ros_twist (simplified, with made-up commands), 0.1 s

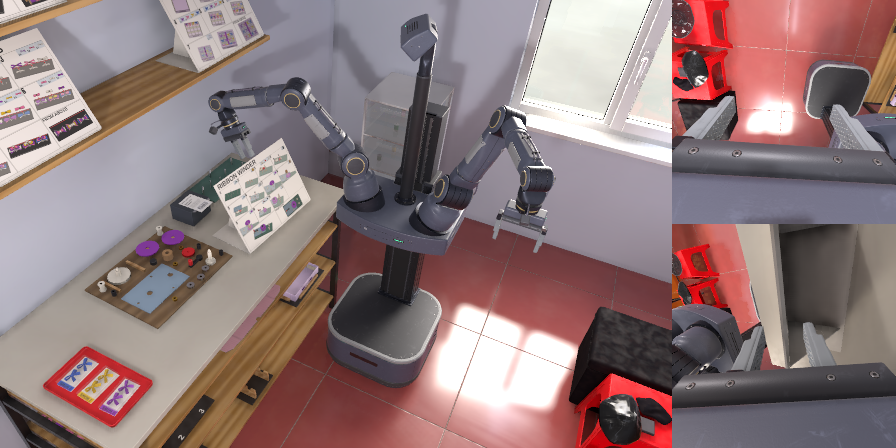R 209 -593 286, 3 49 -87, -7 -87 -50, 44. L 342 463 407, 0 0 -100, 0 -100 0, 110. Base. Camera 1660 501 1441, -69 -33 -64, -46 89 4

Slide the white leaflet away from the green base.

right_twist: {linear: {x: 0.008, y: 0.051, z: -0.071}, angular: {x: 0.02, y: -0.04, z: -0.04}}
right_gripper: {position: 0.044}
left_twist: {linear: {x: 0.000, y: 0.000, z: 0.000}, angular: {x: 0.00, y: 0.00, z: 0.00}}
left_gripper: {position: 0.110}
cmd_vel: {linear: {x: 0.000, y: 0.000}, angular: {z: 0.00}}
